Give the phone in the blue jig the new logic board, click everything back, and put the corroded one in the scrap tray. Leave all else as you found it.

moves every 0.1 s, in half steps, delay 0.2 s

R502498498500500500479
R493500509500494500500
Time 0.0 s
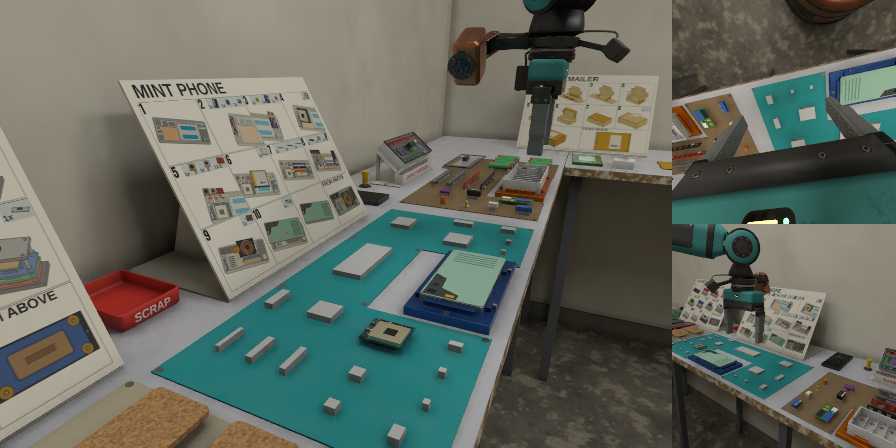C518 R577527433500600500454500411110

R482506527500486500465
R465512553500478500500
R452520577500470500478
R443524595500466500500
R437526602500462500487
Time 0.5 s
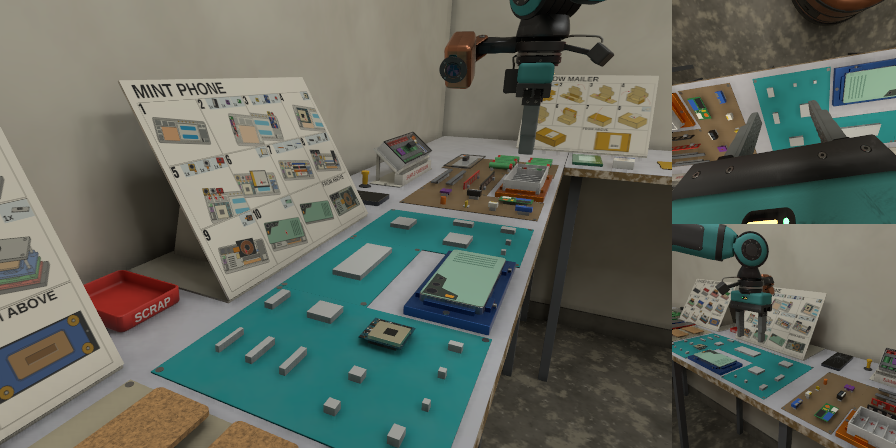C518 R572529441500600500465500406046

R435526602500462500500
R435526602502462502500
R435526602502464502500
R435526602502464502500
R436526604500464500500
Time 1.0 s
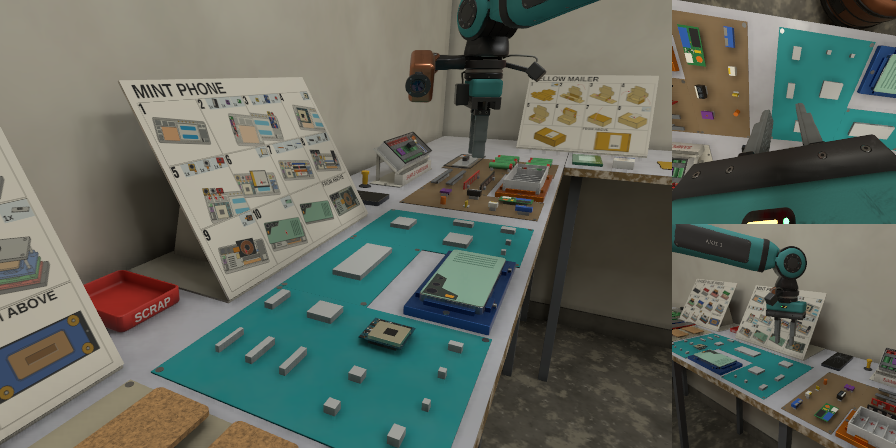C518 R558535464500600500493500400033

R436526604500462500500
R436526604500462500500
R435526602502462500500
R435526602502464500500
R435526602502464502500
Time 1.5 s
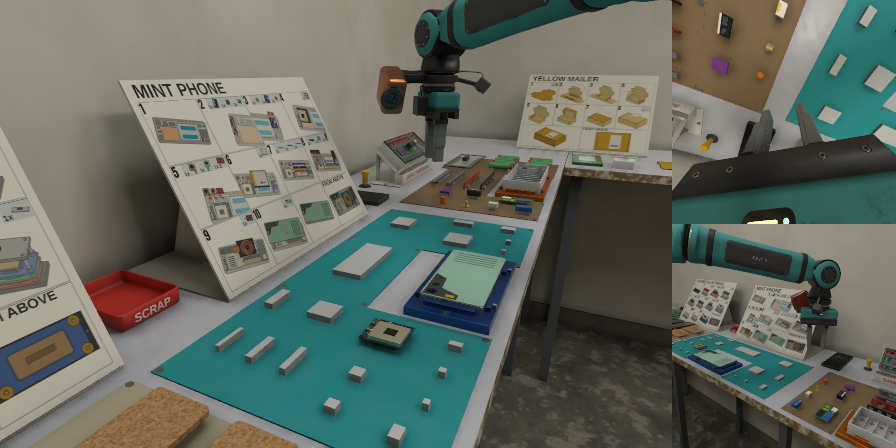C518 R544541488500600499522499402033

R435526602500464502500
R437526602500462500500
R437526602500462500500
R435526602502462500500
R435524602502464500500
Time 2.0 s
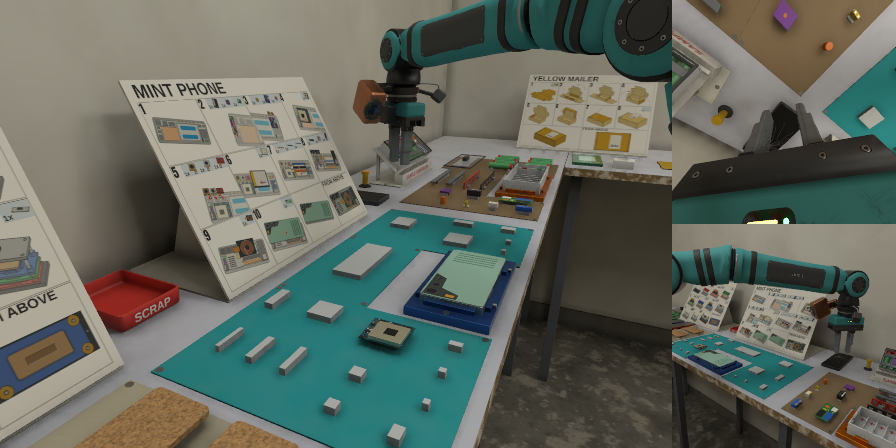C518 R531547509500600499546499411033

R437524602502464500500
R446522588500466500500
R457518567500470500500
R473510540502478502500
hold
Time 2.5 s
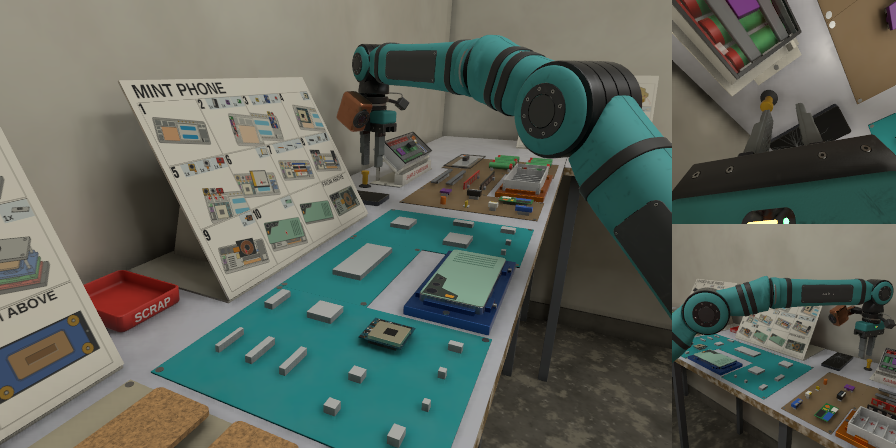C518 R517553533500600499570499429033

hold
R500494498500500500500
R500496498
hold
hold
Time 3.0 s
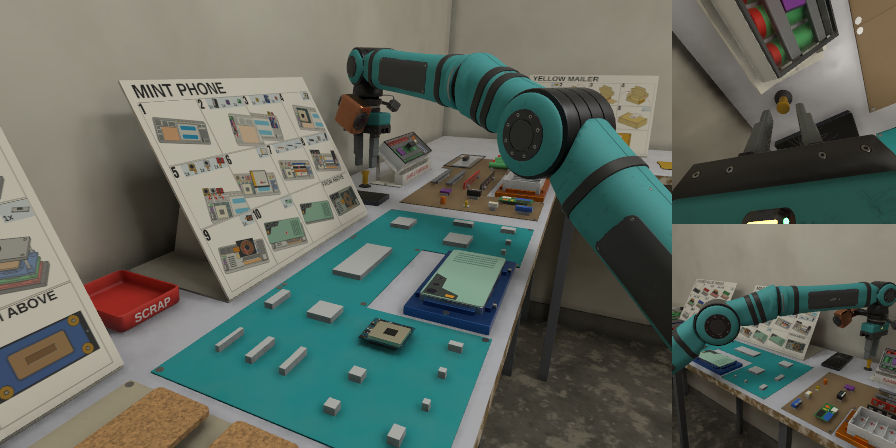C518 R516554535500600500574500432033

R502508498
R502530500
R500548500
R500552500
R502542498
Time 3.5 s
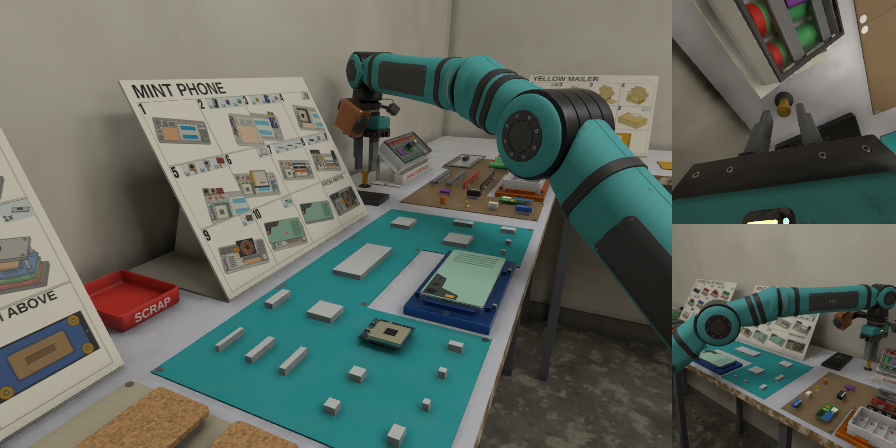C518 R516557536500600500574500432033

R501528496
hold
R499504496
hold
R502498498500500500476
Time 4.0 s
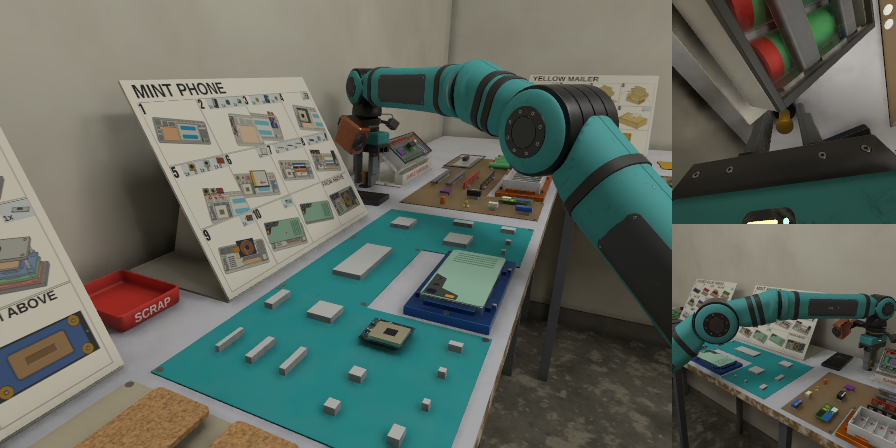C518 R516565536500600500574500432033

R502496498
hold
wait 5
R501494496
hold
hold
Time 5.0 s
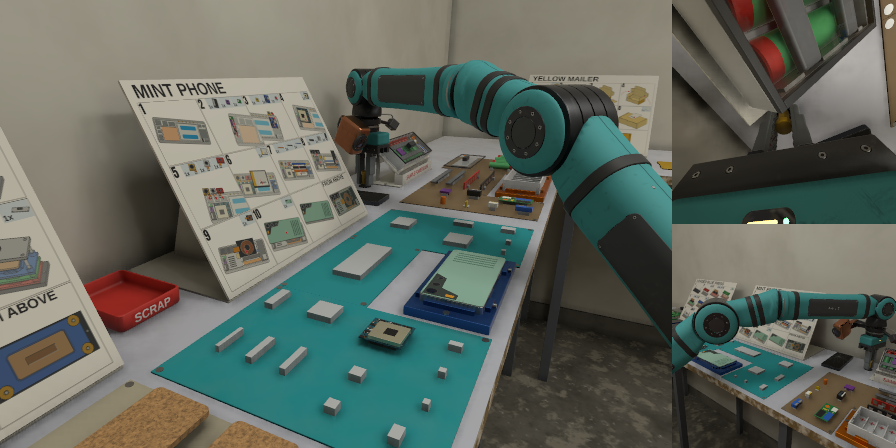C518 R516565536500600500574500432018

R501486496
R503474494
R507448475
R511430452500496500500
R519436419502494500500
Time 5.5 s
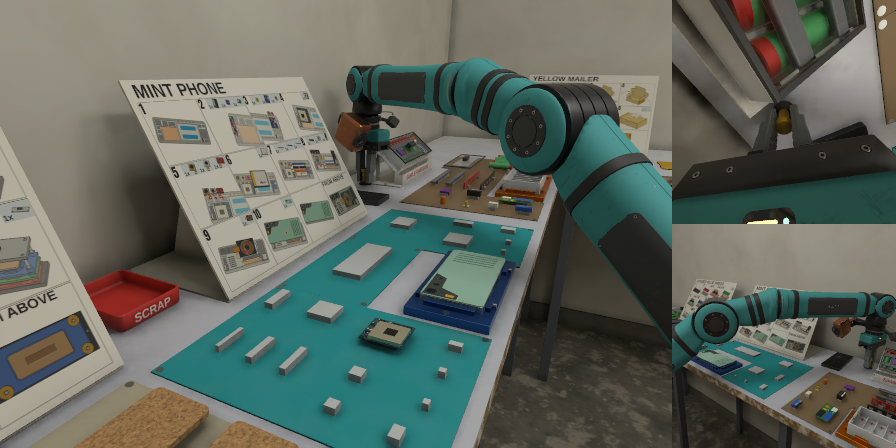C518 R516563535500600500574500432018

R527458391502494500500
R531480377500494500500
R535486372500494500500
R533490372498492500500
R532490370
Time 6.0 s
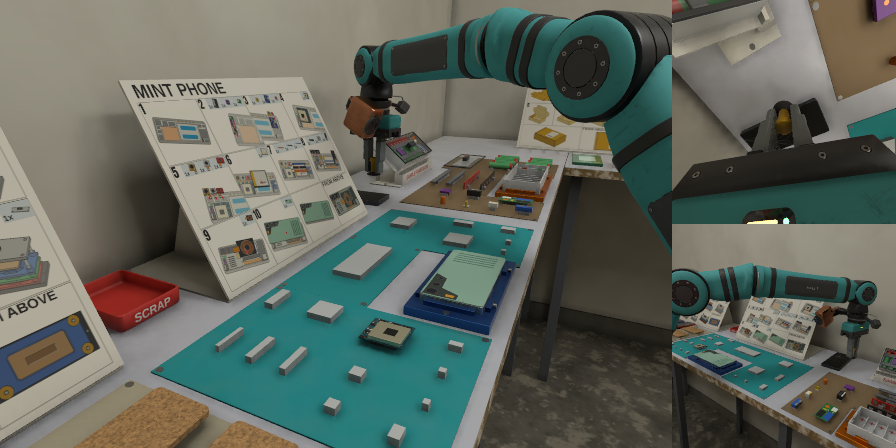C518 R521553512500600501577500436018

R532490370498494500500
R532490370498494500500
R532490370500492500500
R533492372500492500500
R532494370500492500500
